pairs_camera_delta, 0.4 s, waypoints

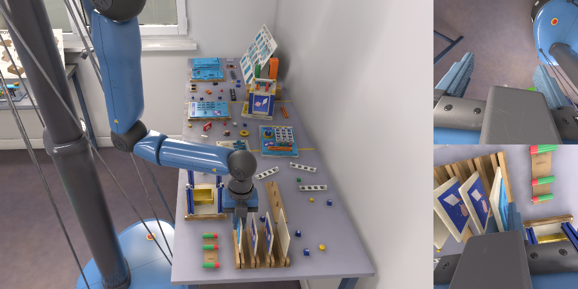R 63 229 908, 0 80 60, -100 2 -2, 10. L -498 -305 1449, 0 80 60, 41 55 -73, 94. Base. Camera 846, 0 -80 -60

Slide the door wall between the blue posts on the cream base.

R: position x=-31 y=-131 z=+8 rotation rx=+0.2 ry=+4.9 rz=+3.7 grip=-10 | L: position x=+0 y=+0 z=+0 | base forward=+0 left=+0 turn_left=+0.0
